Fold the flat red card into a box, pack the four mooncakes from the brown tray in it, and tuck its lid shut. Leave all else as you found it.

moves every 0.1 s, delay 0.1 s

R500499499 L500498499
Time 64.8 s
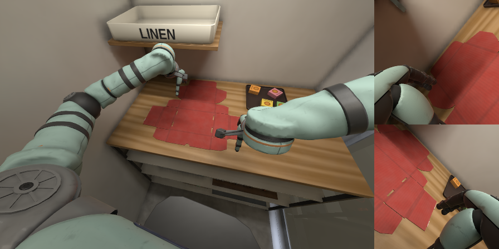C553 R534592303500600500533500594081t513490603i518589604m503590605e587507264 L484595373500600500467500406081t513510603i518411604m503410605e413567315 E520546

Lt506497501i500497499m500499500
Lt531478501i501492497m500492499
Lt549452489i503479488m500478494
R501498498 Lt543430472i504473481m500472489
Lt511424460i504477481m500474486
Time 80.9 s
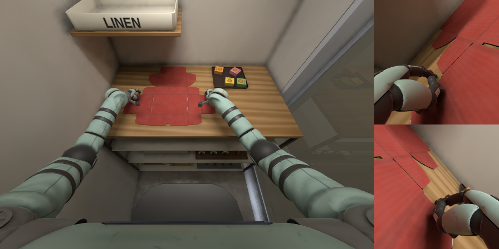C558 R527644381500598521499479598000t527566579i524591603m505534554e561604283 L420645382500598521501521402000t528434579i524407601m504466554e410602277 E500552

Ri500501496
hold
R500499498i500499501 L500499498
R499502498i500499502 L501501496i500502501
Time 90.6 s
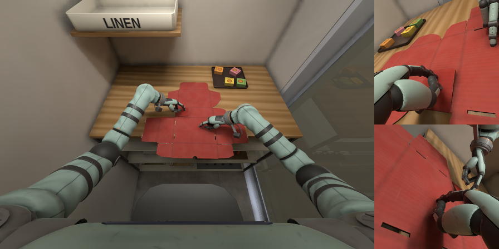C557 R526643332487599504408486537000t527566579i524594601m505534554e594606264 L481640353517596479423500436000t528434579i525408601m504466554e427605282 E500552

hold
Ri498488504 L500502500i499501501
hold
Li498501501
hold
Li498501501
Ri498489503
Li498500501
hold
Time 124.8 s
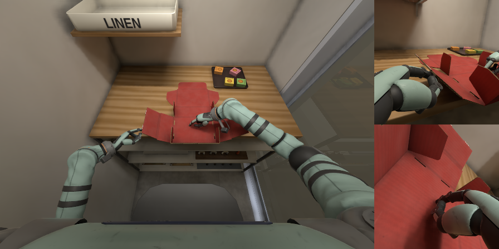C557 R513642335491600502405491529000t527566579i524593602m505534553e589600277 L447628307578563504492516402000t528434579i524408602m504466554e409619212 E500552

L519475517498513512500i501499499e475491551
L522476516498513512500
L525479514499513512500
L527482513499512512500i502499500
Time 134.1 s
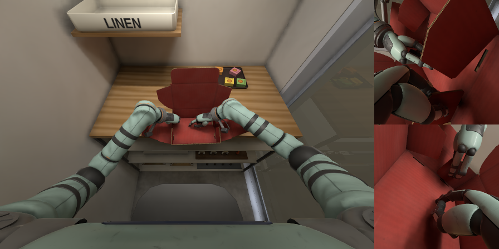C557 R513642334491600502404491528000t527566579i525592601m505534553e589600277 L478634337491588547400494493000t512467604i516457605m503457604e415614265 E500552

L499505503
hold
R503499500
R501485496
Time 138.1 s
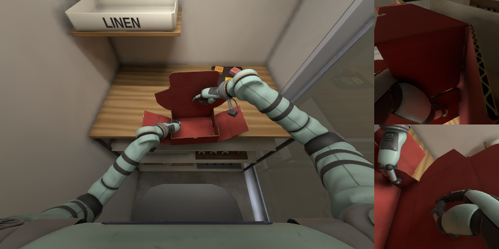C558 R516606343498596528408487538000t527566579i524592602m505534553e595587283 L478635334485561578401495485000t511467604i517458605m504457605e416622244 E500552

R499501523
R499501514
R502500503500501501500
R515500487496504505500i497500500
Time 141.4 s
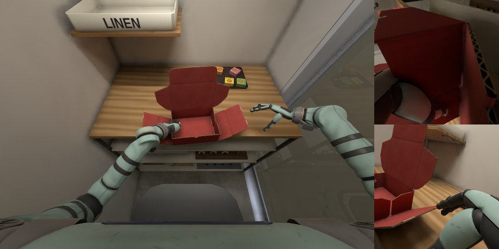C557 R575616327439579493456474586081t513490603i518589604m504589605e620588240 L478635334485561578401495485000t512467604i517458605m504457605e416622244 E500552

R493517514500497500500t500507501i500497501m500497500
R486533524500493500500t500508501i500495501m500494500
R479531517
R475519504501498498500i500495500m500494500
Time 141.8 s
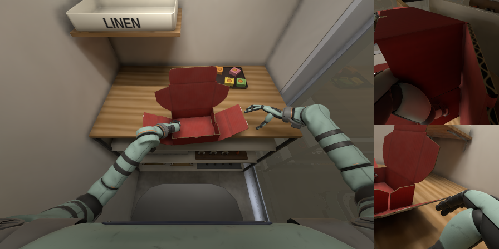C557 R571626333439578489451474583076t513496604i518585605m504585605e616593247 L478635334485561578401495485000t512467604i517458605m504457605e416622244 E500552

R478500499505495495500t500504500i500498500m500498500
R484484499509491492500t500510501i500494501m500497500
R486478501512489491500t499500500i500499500m500499500
R486479501512489490500
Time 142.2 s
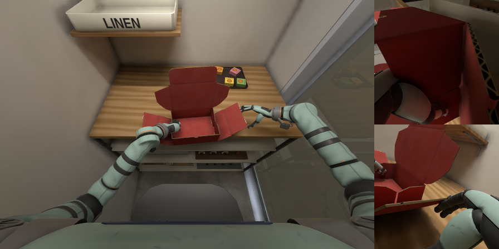C557 R563625334447584491441471575065t513503605i518580606m504581605e613595250 L478635334485561578401495485000t512467604i517458605m504457605e416622244 E500552

R485481501512489490500
R483483501512489491500t500497500
R481484501512488491500
R481485501511488491500
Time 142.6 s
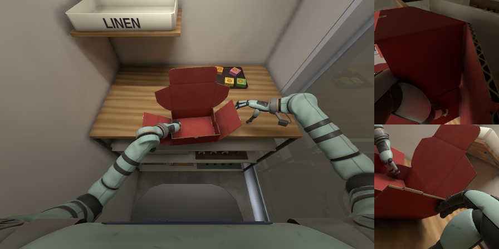C557 R557618335461592500425468558070t512498605i518580606m504581605e614592254 L478635334485561578401495485000t512467604i517458605m504458605e416622244 E500552

R480486501511489491500
R478488501512489491500
R474490500512489491500e491503513
R471492499512489491500
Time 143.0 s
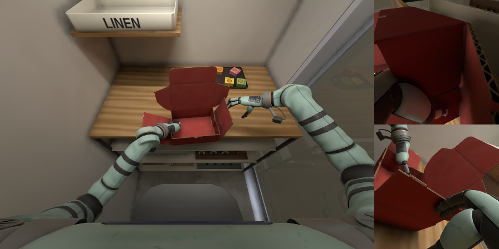C557 R548613336474596511412472538070t512498605i518580606m504581605e612590260 L478635334485561578401495485000t512467604i517458605m504458605e416622244 E500552

R471495500512488491500
R473499500511488490500
R475504500511489490500i500502499
R476508500512489491500i501503499
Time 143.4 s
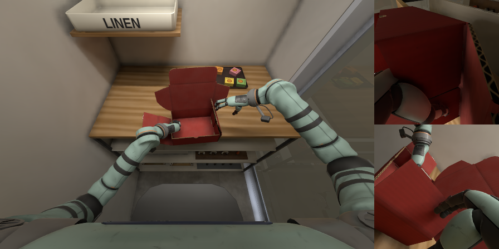C557 R537612336485596524403480517069t512498605i517578606m504581605e607592266 L478635334485561578401495485000t512467604i517458605m504458605e416622244 E500552

R477511500512488491500
R480514500512489491500i501505499
R484516501512489491500i501504500
R488516501511489491500t500502500i501501500m500497500
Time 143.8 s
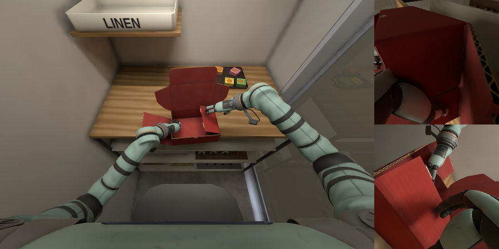C557 R528618337492591540400492498070t512498605i517579605m504581605e602595270 L478635334485561578401495485000t512467604i517458605m504458605e416622244 E500552

R493514501506494494500t500503500i500496500m500498500
R495512500502498498500t501511501i500489501m500496500
R496510500t501525499i500481500m500491500
R497508500t501529497i500479498m500489499
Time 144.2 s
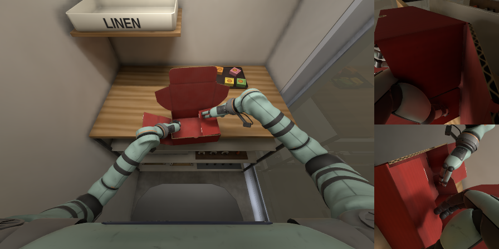C557 R526624337494588547401500489060t513504605i517575605m504578605e599598270 L478635334485560578401495485000t512467604i517458605m504457605e416622244 E500552

R498507500t502534491i500474495m500486498
R497506500t502522495i500485497m500492499e494506498
R496507500i500488498m500490499
R496508499t503509498i500496499m500497500
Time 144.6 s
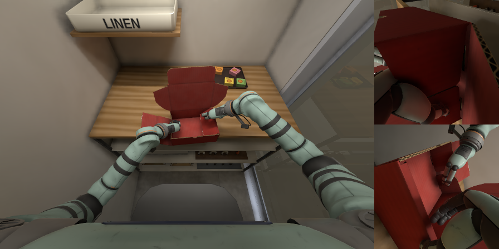C557 R525626338495588547401500489029t511519604i517556604m504564604e596600270 L477635335485560578401495485000t513467604i517458605m504458605e415622244 E500552

R497509500t501502499i500501500m500501500
R499510500t500502500
R501509500t500502500m500503500
R502508500t502499501i501505502m500499502
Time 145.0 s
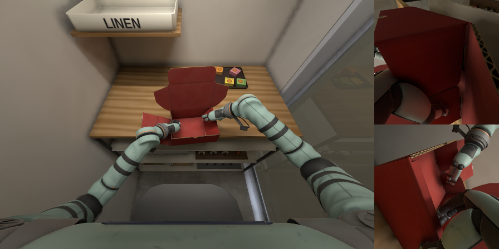C557 R525630338495588547401500489031t510517604i517557603m504563604e596602268 L478635334485560578401495485000t513467604i517458605m504458605e416622244 E500552

R503507500t503504500i501502502m500501502
R504506500t503512498i501495500m500498501
R504505501t503524493i500485496m500494498
R503505501t503530488i499479493m500490497
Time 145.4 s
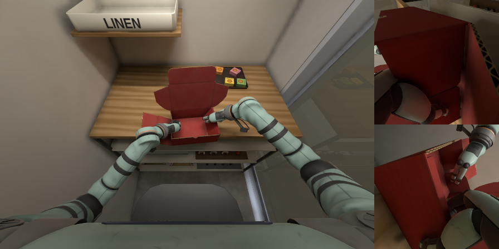C557 R527633338495588547401500489027t512521604i518559605m504563605e596603267 L478635334485560578401495485000t513467604i517458605m504458605e416622244 E500552

R501503500t503523491i499485495m500493498
Rt503518494i500491497m500495499
Rt503507499i500498500m500499501
Rt502503500i500500501m500502501
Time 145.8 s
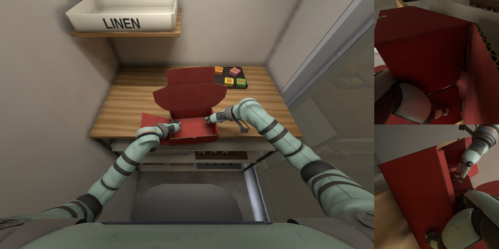C557 R527634338495588547401500489008t512531601i517548602m504554603e596603266 L477635334485560578401495485000t513467604i517458605m504458605e416622244 E500552

Rt502500501i500502502m500504502
Rt501499501i501503501
Rt501498501i501503501m500503501
Rt501498500
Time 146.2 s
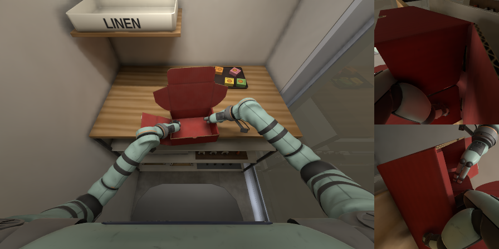C557 R527634338495588547401500489015t512527603i518552604m504558605e596603266 L478635334485560578401495485000t513467604i517458605m504458605e416622244 E500552

Rt501501500i500499500m500499500
Rt500501500
Ri500499500m500499500
Rt500502500i500498500m500499500 L499504501
L500501501
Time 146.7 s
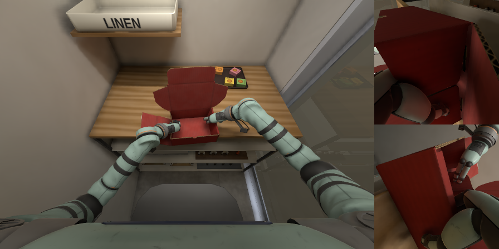C557 R527634338495588547401500489017t513526604i518554605m504557605e596603266 L478635334485560578401495485000t513467604i517458605m504458605e416622244 E500552

Rt500505499i500496499m500499500 L501498501
Rt501510497i499492498m500497499
R499499499t502515495i499489497m500496499
Rt501513496i499492497
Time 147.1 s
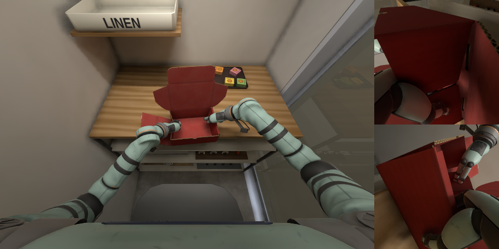C558 R527634338495588547401500489013t513528603i518551605m504555604e596603265 L478635334485561578401494485000t514467604i517457605m504458605e417622244 E500552

Rt502516494i500492497m500497499
R498498498t502518492i500490495m500496498
Rt503521490i500487494m500495498
R498498499t503524487i499484492m500495498
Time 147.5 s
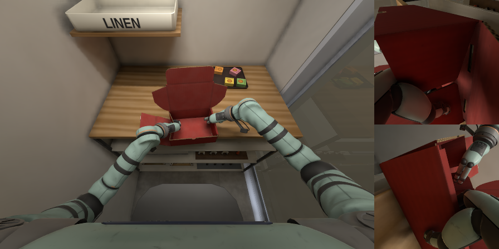C558 R527634337495588547401500489005t513532602i518549604m504551603e596603265 L478635334485561578401494485000t515466604i518457606m504459605e417622244 E500552

Rt504527485i499481491m500495498
R499498499t504528484i499480490m500495498
hold
R499497499t505530483i501477489m500492497
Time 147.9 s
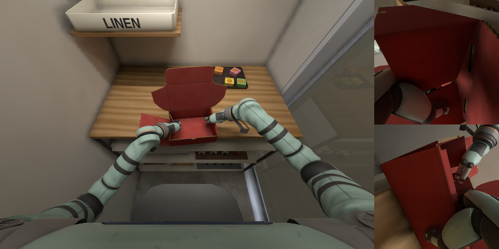C558 R527634337495588547401500489004t512533602i516549604m503550602e596603265 L478635334485561578401494485000t515466604i518457606m504459605e417622244 E500552

Rt505528484i500478489
Rt505530482i500477488
Rt504527485i499479490m501493497
Rt503522489i499483492m501495498
R499499499t503523489 Lt506463475
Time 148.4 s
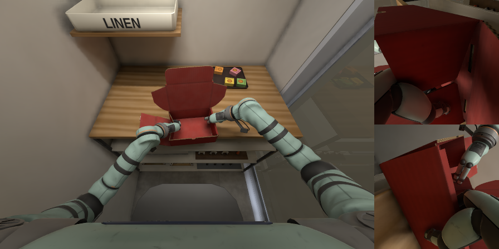C557 R527634337495588547401500489003t513533602i517548604m503549603e596603265 L478635334485561578401494485000t515466604i518457606m504459605e417622244 E500552

R499504499t502516493i501487495m500497499
R500510499t502512496i504491497m500499500
R500511499t502511497i503492498
R500513499i500493498
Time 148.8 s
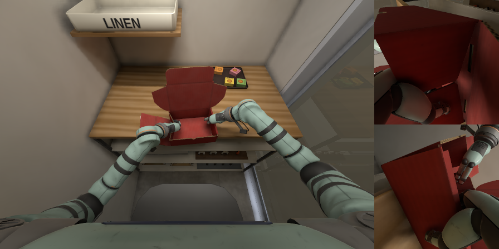C557 R527636337494588547401499489005t510532603i518548604m504550603e596603265 L478635335484561578401494485000t515466604i518456606m504459605e417622244 E500552

R500512500t504511496i499492497
R501512500t504510497i499493498
R501514500i499494498m500501501 Lt505464476m500510494
R502516500t504510497i500495498
